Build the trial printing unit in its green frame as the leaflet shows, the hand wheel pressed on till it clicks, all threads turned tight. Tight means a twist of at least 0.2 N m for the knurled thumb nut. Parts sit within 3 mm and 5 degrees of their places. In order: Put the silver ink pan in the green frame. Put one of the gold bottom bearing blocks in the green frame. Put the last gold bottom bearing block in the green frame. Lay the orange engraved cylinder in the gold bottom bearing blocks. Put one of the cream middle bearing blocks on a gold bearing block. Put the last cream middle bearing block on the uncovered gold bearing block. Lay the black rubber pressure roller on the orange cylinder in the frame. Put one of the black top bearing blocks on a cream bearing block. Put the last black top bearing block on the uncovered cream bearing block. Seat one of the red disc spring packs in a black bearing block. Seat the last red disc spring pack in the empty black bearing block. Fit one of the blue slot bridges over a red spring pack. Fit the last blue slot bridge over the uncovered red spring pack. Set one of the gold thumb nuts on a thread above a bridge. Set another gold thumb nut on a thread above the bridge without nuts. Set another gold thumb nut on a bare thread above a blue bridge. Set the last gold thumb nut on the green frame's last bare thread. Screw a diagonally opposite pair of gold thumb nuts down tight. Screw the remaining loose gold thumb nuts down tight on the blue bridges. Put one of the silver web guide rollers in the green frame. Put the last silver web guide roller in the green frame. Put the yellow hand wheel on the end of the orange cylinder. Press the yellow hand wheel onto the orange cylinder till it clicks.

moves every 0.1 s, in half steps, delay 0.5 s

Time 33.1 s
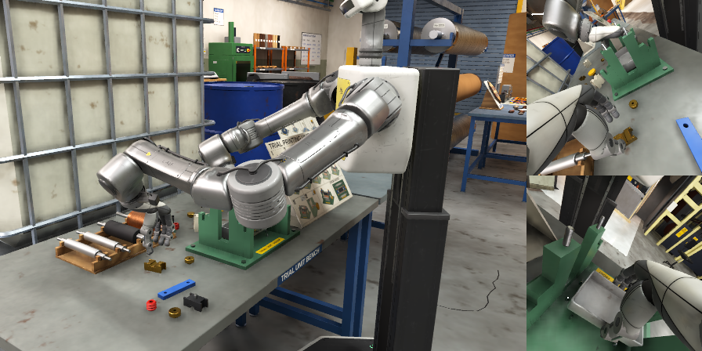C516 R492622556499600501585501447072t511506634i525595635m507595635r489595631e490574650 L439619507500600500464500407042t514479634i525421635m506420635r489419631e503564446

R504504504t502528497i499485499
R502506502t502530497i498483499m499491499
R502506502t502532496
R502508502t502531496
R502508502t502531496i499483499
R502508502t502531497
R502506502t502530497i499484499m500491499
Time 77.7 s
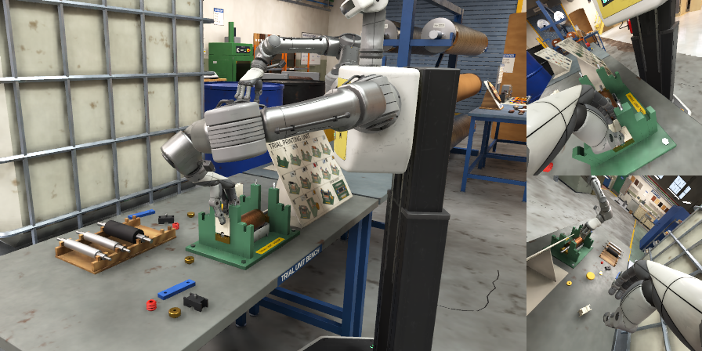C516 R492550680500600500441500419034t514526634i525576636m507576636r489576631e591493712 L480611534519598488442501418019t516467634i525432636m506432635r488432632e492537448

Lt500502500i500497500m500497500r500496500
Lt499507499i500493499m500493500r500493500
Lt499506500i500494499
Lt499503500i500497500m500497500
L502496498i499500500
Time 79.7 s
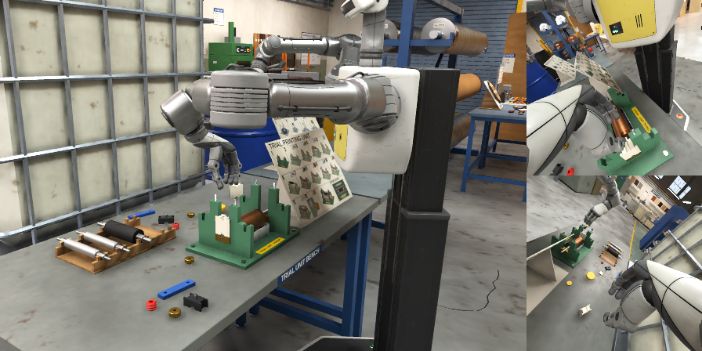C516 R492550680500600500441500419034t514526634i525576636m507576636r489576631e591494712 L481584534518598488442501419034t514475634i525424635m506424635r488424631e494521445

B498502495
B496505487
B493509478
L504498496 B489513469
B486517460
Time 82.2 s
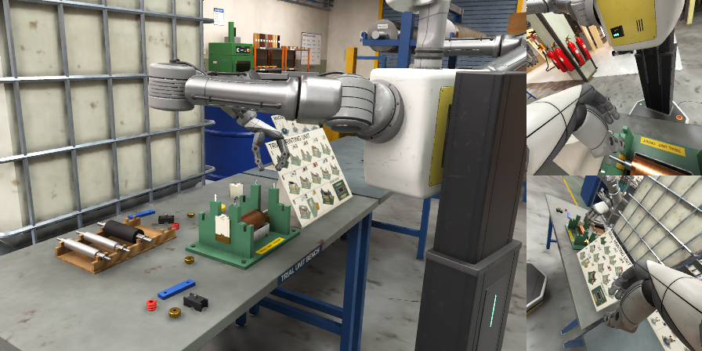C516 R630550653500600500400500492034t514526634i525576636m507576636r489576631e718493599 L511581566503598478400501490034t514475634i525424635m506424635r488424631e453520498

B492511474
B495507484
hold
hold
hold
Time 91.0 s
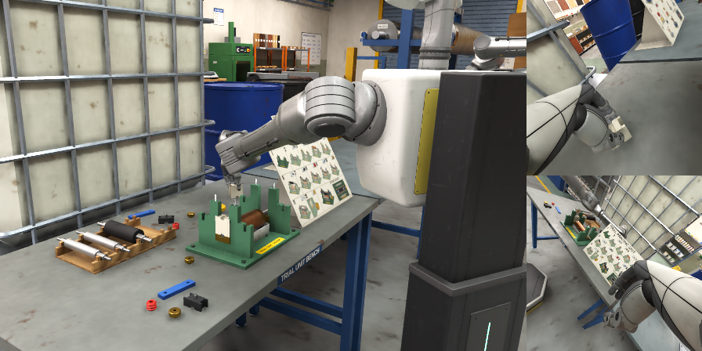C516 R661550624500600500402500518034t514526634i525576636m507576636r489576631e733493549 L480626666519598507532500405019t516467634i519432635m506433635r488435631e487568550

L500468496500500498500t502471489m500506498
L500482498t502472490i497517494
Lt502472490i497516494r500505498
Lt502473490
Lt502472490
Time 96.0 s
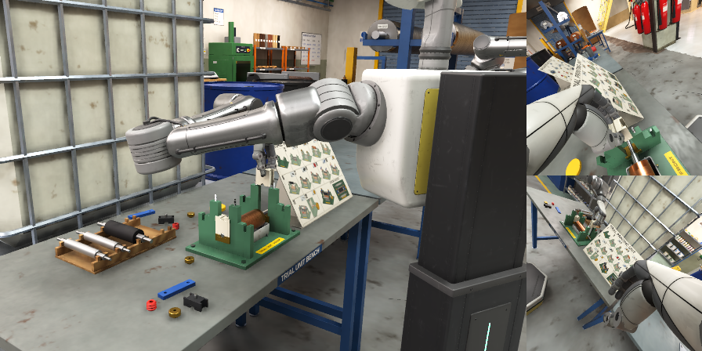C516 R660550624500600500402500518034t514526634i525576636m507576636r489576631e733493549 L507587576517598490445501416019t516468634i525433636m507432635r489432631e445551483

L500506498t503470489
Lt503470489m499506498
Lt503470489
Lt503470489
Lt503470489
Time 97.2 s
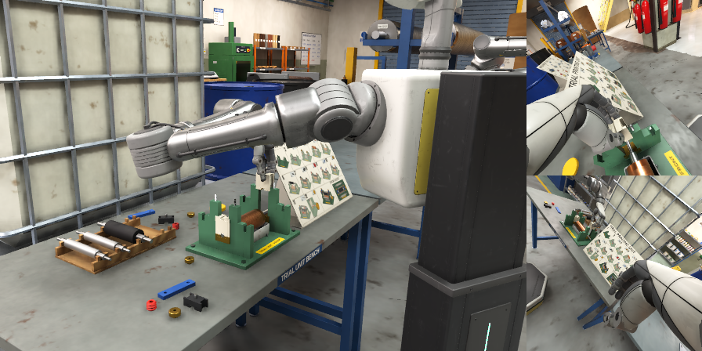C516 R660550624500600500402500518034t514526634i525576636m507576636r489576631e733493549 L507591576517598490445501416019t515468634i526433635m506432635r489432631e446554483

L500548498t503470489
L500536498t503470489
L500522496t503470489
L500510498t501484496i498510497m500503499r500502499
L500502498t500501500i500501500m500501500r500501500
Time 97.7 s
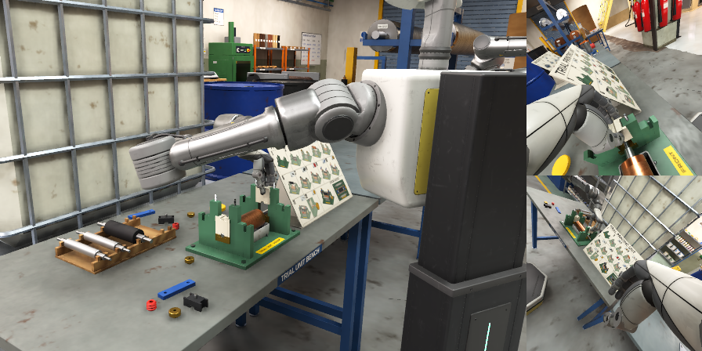C516 R660550624500600500402500518034t514526634i525576636m507576636r489576631e733493549 L507603576517598489445501416019t515468634i526433635m506432635r489432631e448560481

Li500499500m500499500r500499500
hold
Lt500499500i500499500m500498500r500498500
Lt500500499i500499500m500498500r500498500
Lt499504500i500494500m500495500r500495500
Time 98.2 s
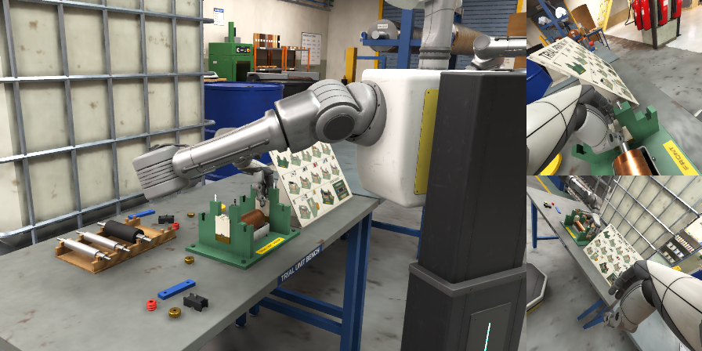C516 R660550624500600500402500518034t514526634i525576636m507576636r489576631e733493549 L507611576517598490445501416020t515468634i525433635m506432635r489432631e449565480

Lt499506499i500491499m500494500r500493500
Lt499504500i499494500
Lt500501500r500497500
L500492498
L500480498i500501500
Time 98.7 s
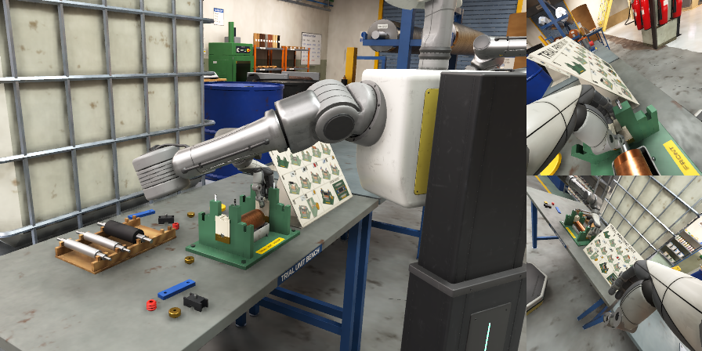C516 R660550624500600500402500518034t514526634i525576636m507576636r489576631e733493549 L507612576517598490445501416025t515471634i526431636m506430635r489430631e449565480

L500458498
L500436498
L500416498
L500404498
L490408496
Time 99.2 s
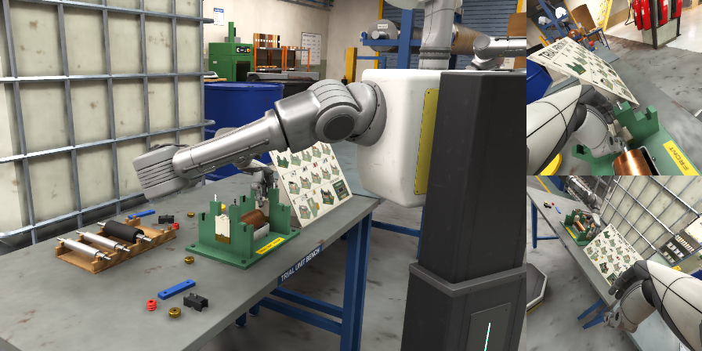C516 R660550624500600500402500518034t514526634i525576636m507576636r489576631e733493549 L507611576517598490445501416035t514475634i525424636m506424635r489424631e449565480

L476420491
L453446482t500503500i500497500m500497500r500497500
L423478473500500500500t499506500i500493500m500493500r500493500
L399506465500500502500t498510500i500490500m500490500r500490500
L385522460502500504500t498511500i500489500m500489500r500489500
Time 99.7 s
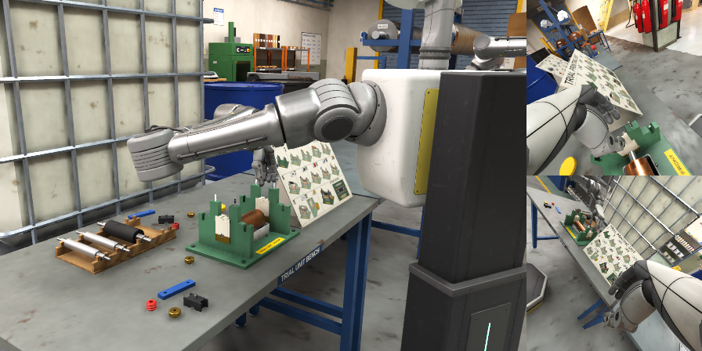C516 R660550624500600500402500518034t514526634i525576636m507576636r489576631e733493549 L507592576517598490445501416034t514475634i525424636m506424635r489424631e446556482

L379530458504500506500
L377534458504500508500
L377536458504500510500
L377538458504500510500
L379540458504500510500
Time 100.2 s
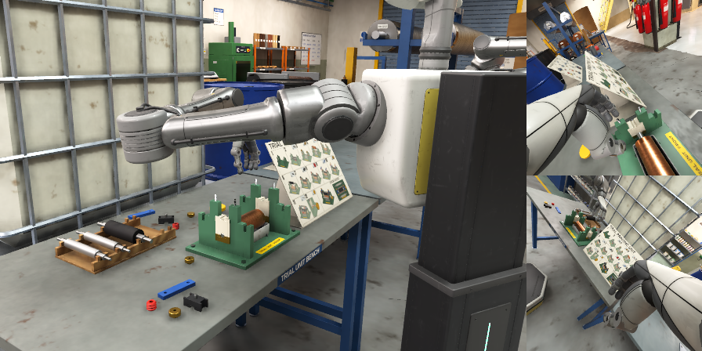C516 R660550624500600500402500518034t514526634i525576636m507576636r489576631e733493549 L490584571516598490445501416049t513482634i525416636m506416635r489416631e444543473

L379540458504500510500
L379540460504500510500e502504492
L379540460504500510500
L381542458504500510500
L381546458504500508500
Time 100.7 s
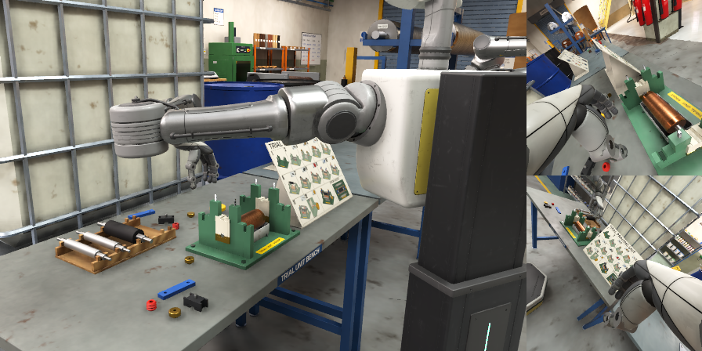C516 R660550624500600500402500518034t514526634i525576636m507576636r489576631e733493549 L457594561510599495445501416061t512488634i525411636m506411635r489410631e445538458

L391546462502500506500
L403544469
L427534478498500504500
L454524487
L480512493
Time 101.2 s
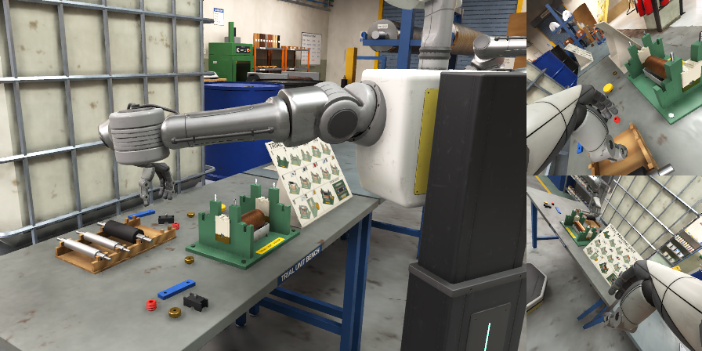C516 R660550624500600500402500518034t514526634i525576636m507576636r489576631e733493549 L426604551503600499445501417061t512488634i525411636m506411635r489410631e446540455

L494504498
L500500498500500502500
hold
hold
L504508500
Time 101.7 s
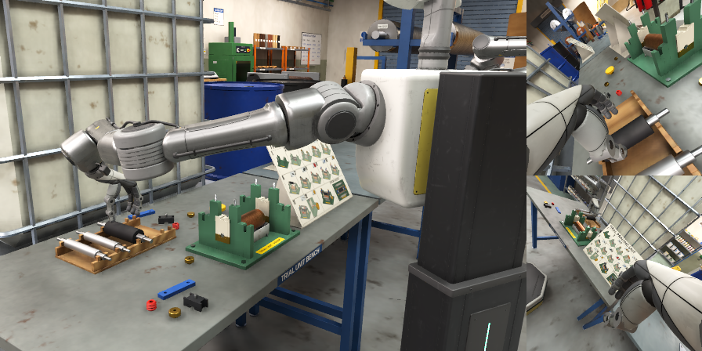C516 R660550624500600500402500518034t514526634i525576636m507576636r489576631e733493549 L406614545501600500445501417061t512488634i525411636m506411635r489410631e446549462

L504520500
L504536502
L504546502500498502500
L502546500
L502540498t501497500i500501500m500502500r500502500
L500526498t500496500m500501500r500503500
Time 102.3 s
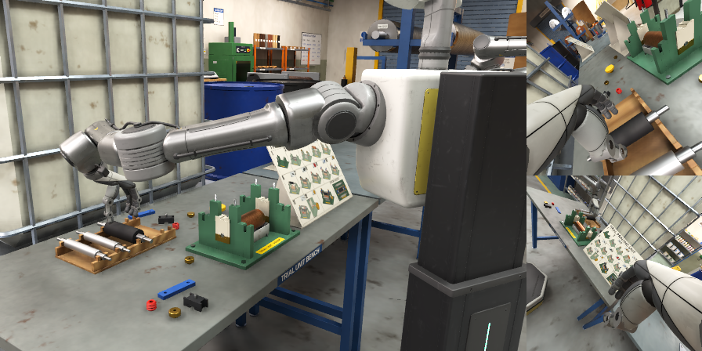C516 R660550624500600500402500518034t514526634i525576636m507576636r489576631e733493549 L405615545500600500445500417061t512488634i525411636m506411635r489410631e446550463

L502516498t501488499i500505500m500503500
Lt500499500i500502500
Lt500495500i500504500m500503500
Lt499505500i500500499m500501500
Lt500497500i500504500m500503500r500504500
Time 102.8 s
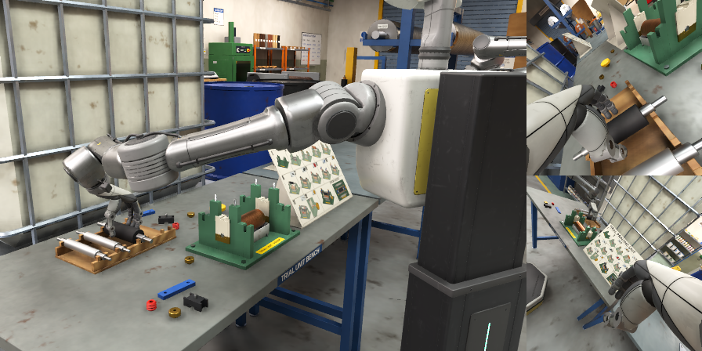C516 R660550624500600500402500518034t514526634i525576636m507576636r489576631e733493549 L406626545500600500446500416061t512487634i525411636m506411635r489410631e447556465

Lt501494500i500506500m500506500r500507500
Lt502490500i500510500m500509500r500510500
Lt501496500i500507500m500511500r500511500
Lt500502500i500505500m500505500r500505500
Lt501492498i499504499m500501499r500502499
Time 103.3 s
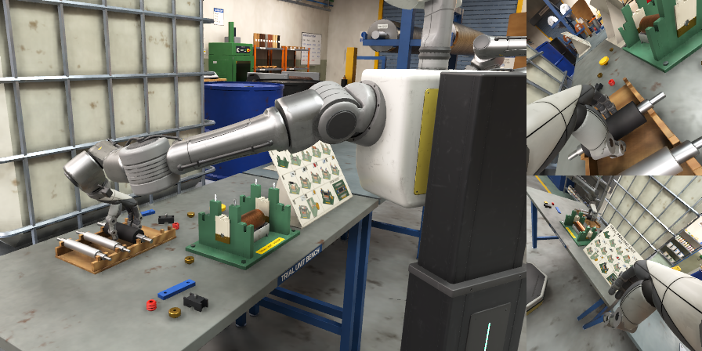C516 R660550624500600500402500518034t514526634i525576636m507576636r489576631e733493549 L406628545500600500446500416051t513482634i525415635m506414635r489413631e447557465

L500498498t503473493i499512497m500504498r500504499
Lt505458485i498520494m500509497r500506498e498494504
Lt505456482i498524492m500512496
Lt505457482i498525492m500513496
L502490500t505458483m500514496
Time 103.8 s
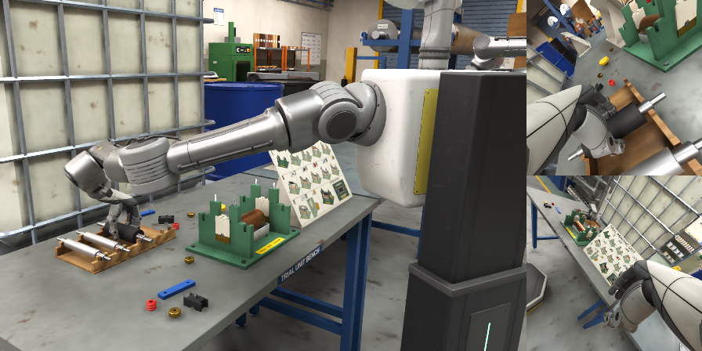C516 R660550624500600500402500518034t514526634i525576636m507576636r489576631e733493549 L406628546500600500445500416039t514479634i525423636m506423636r489423632e447557465

L502482500t504460484i498524493m500513496
L502468500t504463486i497522493m500512496r500506499
L502454498t503467489i498519495m499510497
L504446498t503471491i498516496m499509498r500505499
L504454498t502474492i499515496m500508497
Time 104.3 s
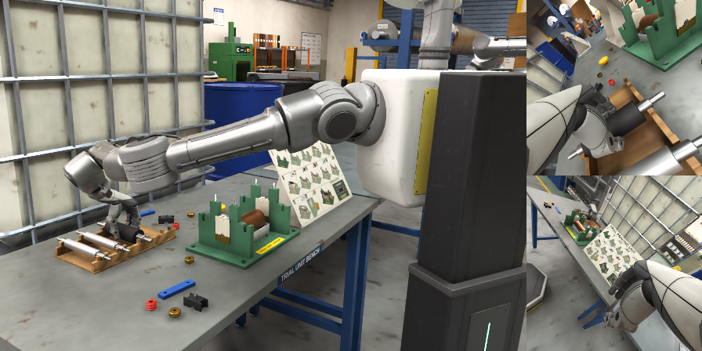C516 R660550624500600500402500518034t514526634i525576636m507576636r489576631e733493549 L406628545499600500445499416035t515474634i525423635m506423635r489422631e447556465

L502470500t502476494i498514497m500507498r500504499
L500484500t502477494i499513497
Lt502475493i499514497
Lt502474493
L504492498t502472492i498515496m500508498
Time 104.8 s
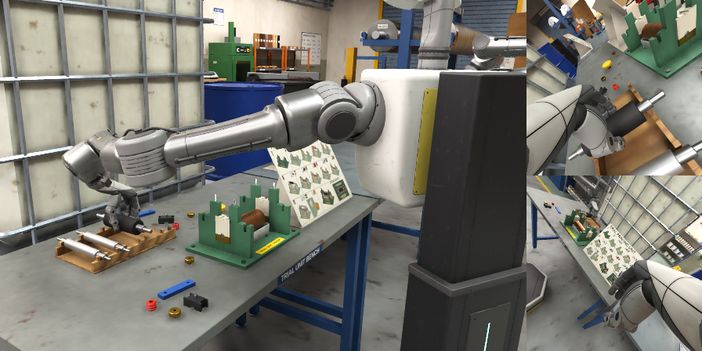C516 R660550624500600500402500518034t514526634i525576636m507576636r489576631e733493549 L406620545499600500446499416035t514475634i525423635m506423636r489422631e446553463

L504492498500504500500t503471491i498516496
L506490502500508500500t503471491m500508497
L512484508500516500500t502471491
L519478517502524500500t502471491
L533470529502534500500t502471491
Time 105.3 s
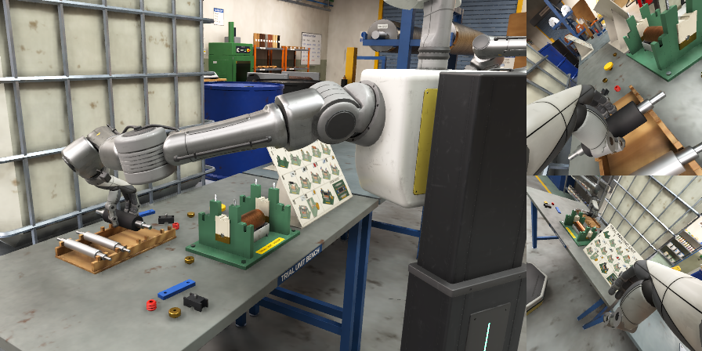C516 R660550624500600500402500518034t514526634i525576636m507576636r489576631e733493549 L405618546500600500446500416036t514475634i525424636m506423635r489422631e446551463

L549464540500540500500t502471491
L564456550500542502500t502470491
L576452553500542502500t502470491e495494544
L590450553500542500500t502470491e495492544
L600448549500542498500t502471491e497492540
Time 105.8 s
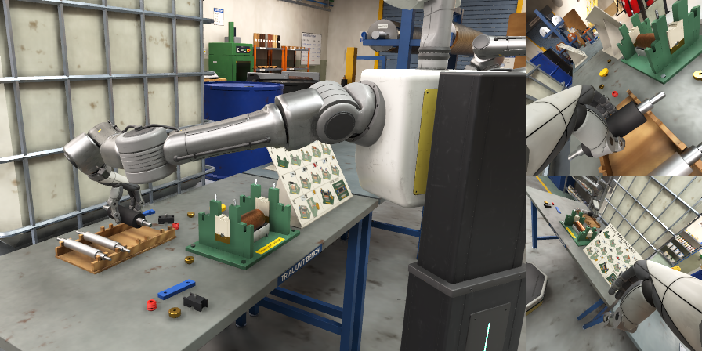C516 R660550624500600500402500518034t514526634i525576636m507576636r489576631e733493549 L408616548500600501435500424036t514475634i525424636m506423635r489422631e446551466

L611448542500542498500t502471491e499496534
L617446532500544500500t502471491e499496530
L621450520500544500500t502471491e499496526
L624452510500542498500t502471491e499496526
L624456498500542498500t502471491e501500522
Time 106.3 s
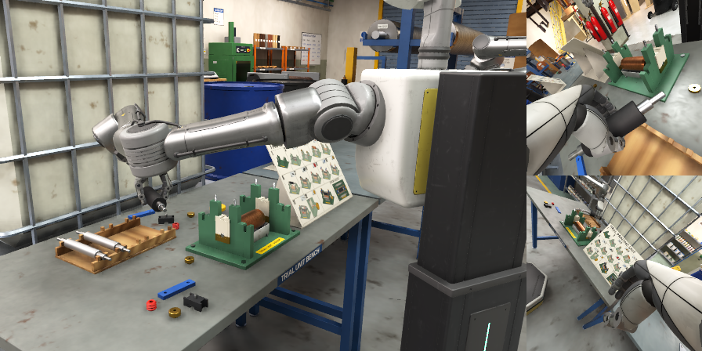C516 R660550624500600500402500518034t514526634i525576636m507576636r489576631e733493549 L426606561499600500411499454036t514475634i525424636m506423635r489422631e445551476

L621460486500544498500t502471491e501502520
L613466476500544498500t502471491e501502520
L607472467500542496500t502471491e501504518
L595482463500542496500t502471491e501504516
L583492461500542496500t502471491
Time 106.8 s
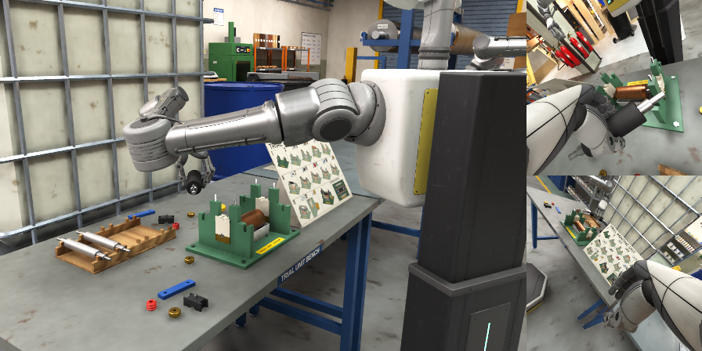C516 R660550624500600500402500518034t514526634i525576636m507576636r489576631e733493549 L456594567499600501401499490036t514475634i525424636m506423635r489422631e445549482

L565504464500540498500t502471491
L549518472498538498500t502471491e505516522
L533534479498532498500t502471491e501504516
L518548487500522498500t502471491e504508512
L506552492500512498500t502471491e504516502
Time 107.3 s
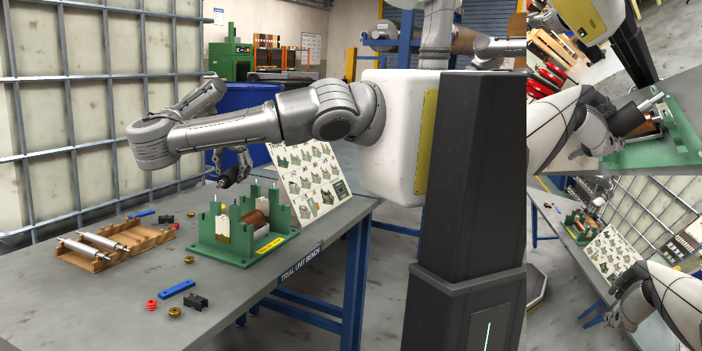C516 R660550624500600500402500518034t514526634i525576636m507576636r489576631e733493549 L483588560499600502404499528036t514475634i525424636m506423635r489422631e445549485

L502550494t502471491
L500536496500502500500t502471491
L502522498t502471491
L502508498t502471491
Lt502471491
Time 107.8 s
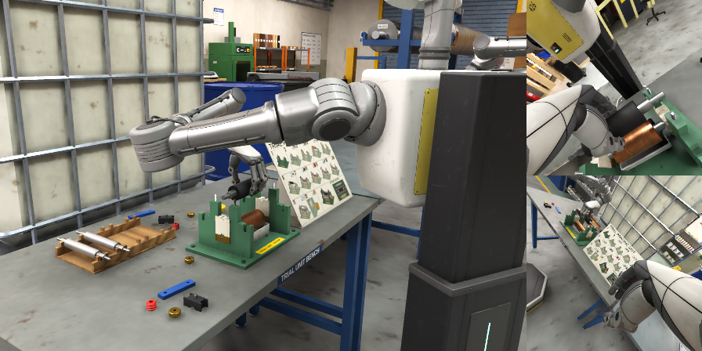C516 R660550624500600500402500518034t514526634i525576636m507576636r489576631e733493549 L492597554501600501415500553036t514475634i525424636m506423635r489422631e446552489

L500496498t502471491
Lt502471491
Lt502471491
L500496498t502471491
L500498498t502471491
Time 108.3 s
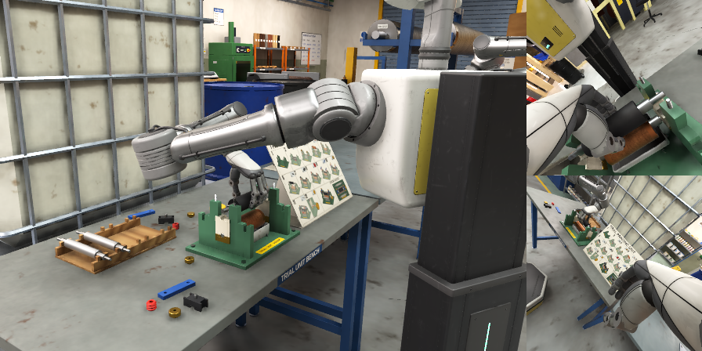C516 R660550624500600500402500518034t514526634i525576636m507576636r489576631e733493549 L492605554501600501416500554036t514475634i525424636m506423635r489422631e447556489

L500500500t502471491
L498502500502498500500t502471491
L498504500t502471491
L500506498t502471491
L500506498t502471491
L500504498t502471491
L500504498t501471491
L502504496t501471491
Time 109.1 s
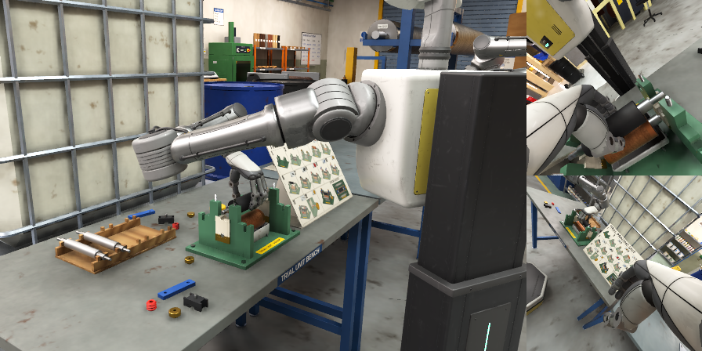C516 R660550624500600500402500518034t514526634i525576636m507576636r489576631e733493549 L492606554501600501416500554036t514475634i525424636m506423635r489422631e447557489

L502504496t501471491
L500502498t501471491
L500500498t501471491
L500498498t501471491
Lt501471491
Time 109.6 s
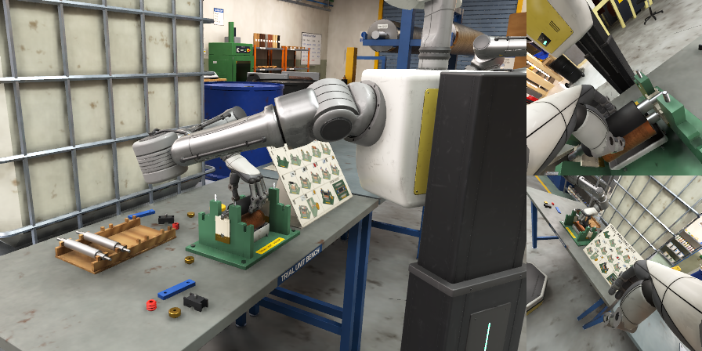C516 R660550624500600500402500518034t514526634i525576636m507576636r489576631e733493549 L492609555501600501416500554036t514475634i525424636m506423635r489422631e447558489

Lt501471491
Lt501471491
L500502498t500485497i500508498m500504499r500502500
Lt500501500i500501500m500501500r500501500
Li500499500m500499500r500499500
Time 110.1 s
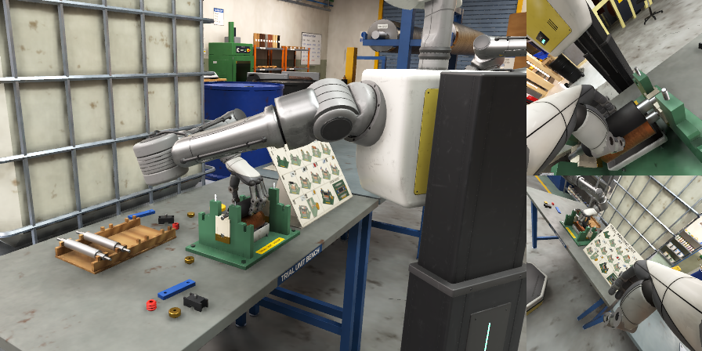C516 R660550624500600500402500518034t514526634i525576636m507576636r489576631e733493549 L492610554501600502416500554035t514475634i525424636m506423635r489421631e448559488

Lr500499500
Lt500500499i500499500m500499500r500498500
Lt500501500i500499500m500498500r500498500
Lt499505500i500495500m500495500r500495500
Lt499508500i500492500m500492500r500492500
Lt499506500m500494500r500494500
L500498498i500497500m500497500r500498500
hold
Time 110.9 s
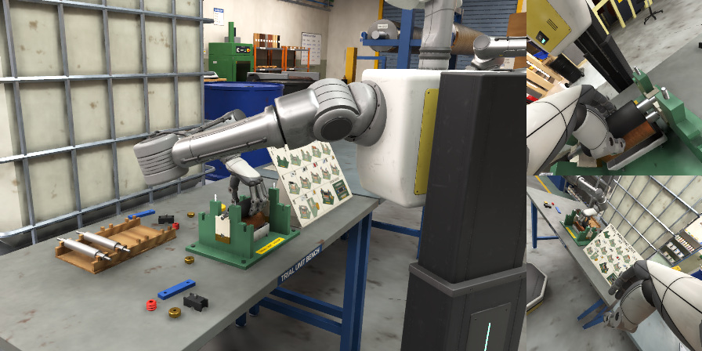C516 R660550624500600500402500518034t514526634i525576636m507576636r489576631e733493549 L492611554501600502416500554039t514477634i525422636m507421635r489420632e448559488

hold
L500492498
L500482498
L500464498
L500442498498500500500
L500420498
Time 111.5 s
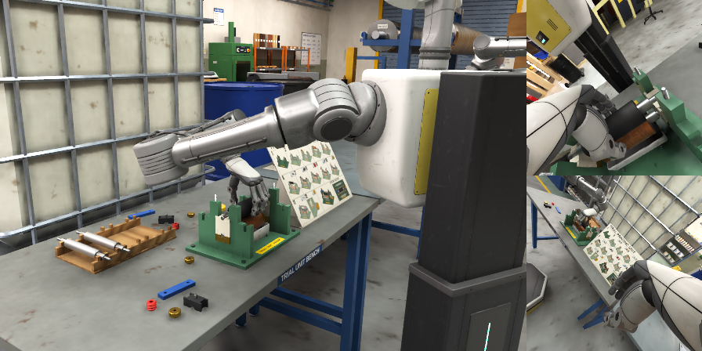C516 R660550624500600500402500518034t514526634i525576636m507576636r489576631e733493549 L492611554501600502416500554054t513484634i525414636m507414635r489413632e448559488

L500404498
L500392498
L500382498
L500384500e489422516
L500392498e492416512
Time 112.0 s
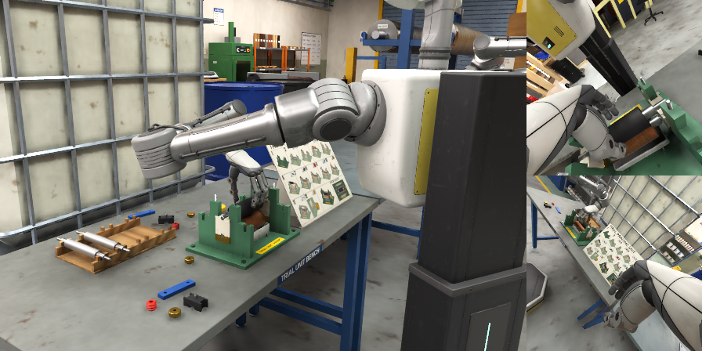C516 R660550624500600500402500518034t514526634i525576636m507576636r489576631e733493549 L492602554500600501416500554054t513484634i525415636m507414635r489413632e447556489

L498410498e498434514
L500438498e498462508
L500468498
L498486498
hold
